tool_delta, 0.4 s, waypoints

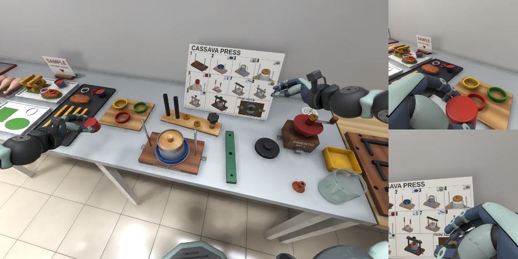R 267 341 443, -70 58 41, 51 1 86, 21, tips 13 23 104, 18 56 105, 4 55 105, -11 56 102. L -362 433 383, 57 63 53, 67 1 -74, 37, tips 12 -14 104, 19 -64 106, 5 -63 105, -8 -37 47. Base. Head -5 50. Camera 606, 0 77 64, 100 0 0

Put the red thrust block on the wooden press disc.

R499501500500500500499t500500500i500500500m500500499r500500500 L622587556500500500485t502483497i499509499m500509498r500500500 B500500500 E501500
